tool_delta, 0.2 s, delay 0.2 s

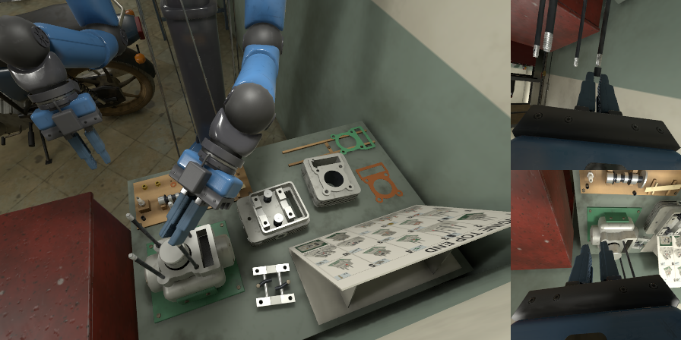R -321 438 310, 22 91 -36, 85 0 52, 17. L -122 389 136, -52 50 -69, 80 0 -60, 10. Base. Camera 714, 0 84 54, 100 -1 0

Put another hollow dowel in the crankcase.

R500500500 L507499504500499500490 B500500500
